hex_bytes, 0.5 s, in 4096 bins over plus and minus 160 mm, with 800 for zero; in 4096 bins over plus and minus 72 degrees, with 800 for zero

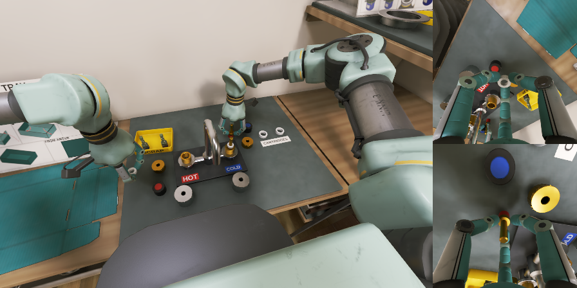R 64 514 490, -1 100 -1, -10 -1 -100, 23, tips 0 -20 146, 17 10 146, -17 10 147. L -235 410 237, 0 100 0, -100 0 9, 18, tips 0 16 144, 15 -9 145, -15 -8 146. Base. Head -14 51. Camera 1446, 0 78 63, 100 0 0

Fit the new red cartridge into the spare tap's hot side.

7FB7FF804800800800EF980085E8007AF7D98008647C7800800800800800800800FB3800800800804813800800800800800800800800800
